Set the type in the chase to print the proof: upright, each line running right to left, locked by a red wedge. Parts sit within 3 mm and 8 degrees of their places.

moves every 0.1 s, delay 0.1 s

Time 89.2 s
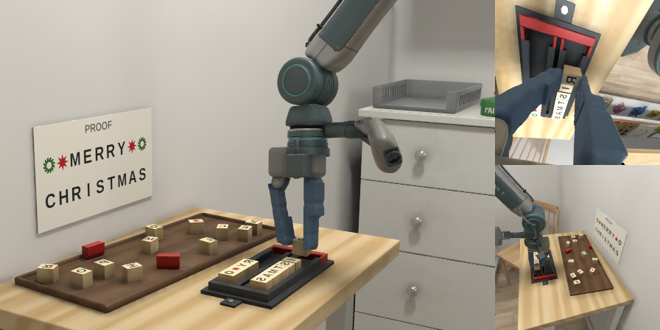C511 R523588520500597476587488452024e582453516

R501508500
R501506500
hold
hold
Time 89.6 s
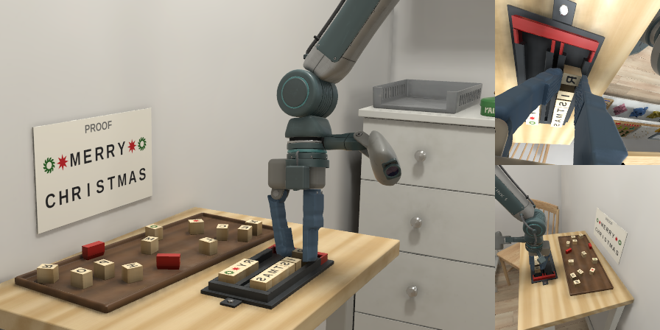C511 R523592520500597476587488452024e580455517

R501500500500500500510
R501500500500500500506
hold
hold
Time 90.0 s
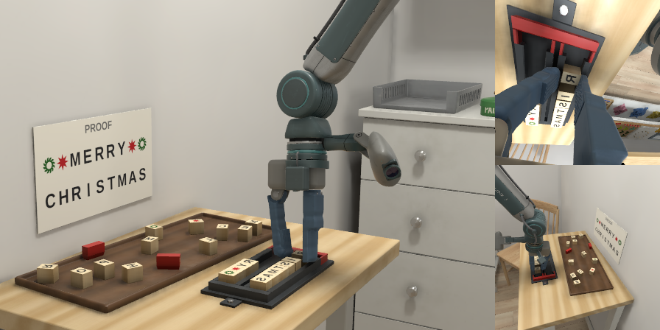C511 R523592520500597476587488452034e579455517

hold
hold
R501498500
R501490500
R500481500
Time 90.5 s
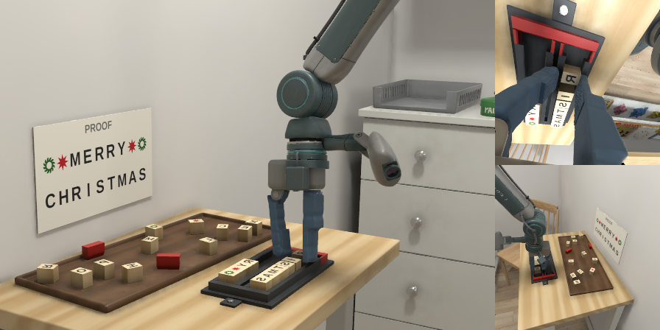C511 R523592520500597476587488452030e580455517

R497479499501503500500
R493483497501507499500
R482490493501515497500
R471496490502524495500
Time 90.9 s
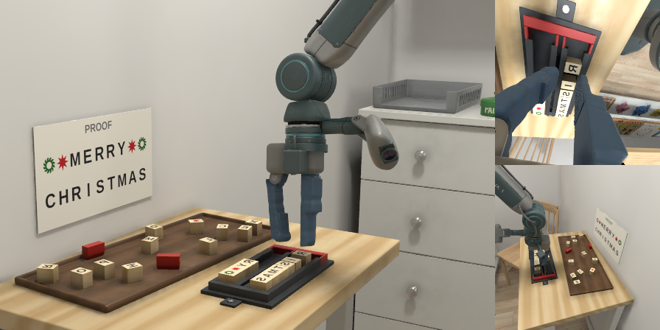C511 R521585520499597477584488448030e583452515

R459499487502535494500
R450499485503542494500
R445499484503546494500
R444499484503547495500
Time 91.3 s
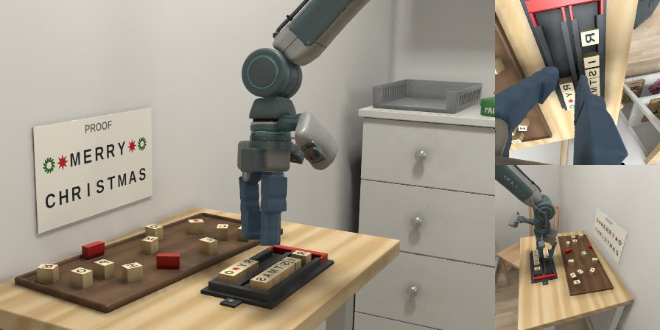C511 R505584515498598481550484415030e575457512

R444499486502547496500
R444499487502546497500
R444500489501547498500
R445500490501546499500
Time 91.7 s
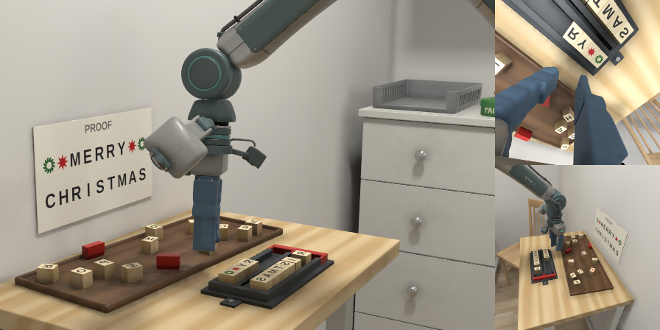C511 R484584509496599486492486401030e562467508

R452502492501541499500
R460503493501534500500
R472504496500525501500
R483503498500516501500
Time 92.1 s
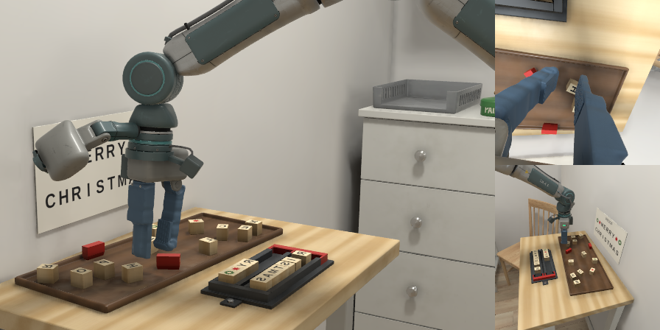C511 R460586504494599492431490429030e550480505

R493502500500507501500
R498500500500502501500
hold
hold
